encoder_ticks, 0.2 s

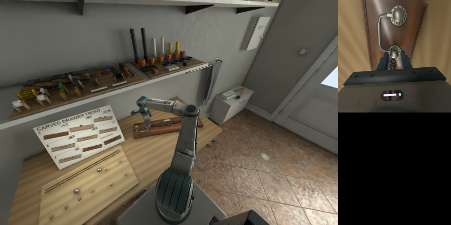R joints 64 87 85 91 -86 85 -44, 587 -199 63, -1 0 -100, 94 -33 -1, 32. Torso joints 586. Base. Camera -14 94 765, 55 -50 -67, -67 -74 0
2776,3033,3013,3087,1065,3015,1552,32,586,0,0,2048

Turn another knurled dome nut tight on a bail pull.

2777,3034,3014,3088,1066,3013,1550,14,586,0,0,2048
